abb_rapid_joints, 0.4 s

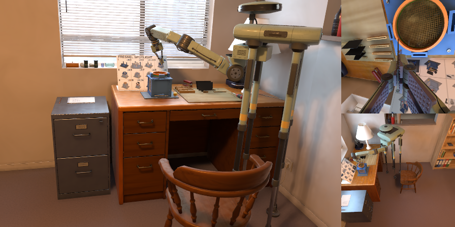R joints -23 118 104 52 36 98 -151, 816 -118 257, -21 -34 -92, 82 46 -35, 1. Torso joints 604. Base. Camera -252 1900 576, 41 -86 -31, -89 -45 5
MoveAbsJ [-23.5,117.9,104.4,51.8,35.9,97.9,-150.9], vmax, fine, tool0;
g_MoveTo 1.0;
Set_torso [604.2];
Set_base [0.0,0.0,0.0];

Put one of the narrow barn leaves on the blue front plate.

MoveAbsJ [-27.4,115.5,106.0,42.6,36.2,100.6,-150.6], vmax, fine, tool0;
g_MoveTo 0.2;
